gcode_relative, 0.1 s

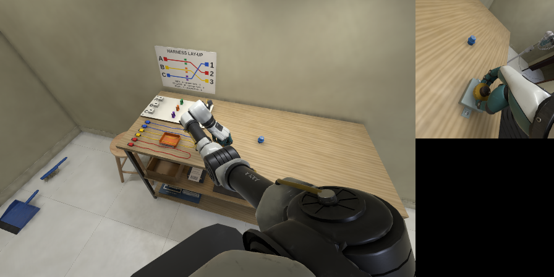R 493 -385 62, 0 0 -100, -74 -67 0, 40, tips 16 19 124, 24 74 125, 7 74 125, -10 40 61, -21 40 55. Base. Head -31 48. Camera 62 -44 713, 56 -34 -75, -52 -85 0

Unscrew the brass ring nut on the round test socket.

G91 G1 X0.5 Y-0.2 Z0.1 A-0.1 B-0.2 C4.9 S25.8
M100 (thumb) 0.0 -1.2 0.6
M100 (index) -0.3 0.9 0.5
M100 (ring) 0.1 0.4 -1.5
M100 (little) -0.3 -0.1 -1.2
